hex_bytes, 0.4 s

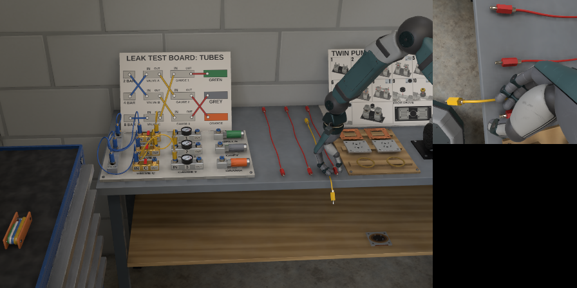R 393 969 1442, 43 80 -41, -58 60 55, 26, tips 15 26 124, 24 67 125, 6 67 125. Base. Camera 1797, 0 52 86, 100 0 0

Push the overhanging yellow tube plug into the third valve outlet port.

86D6F36CF71B72F72BB8E8008008008008008008007E7801800800800
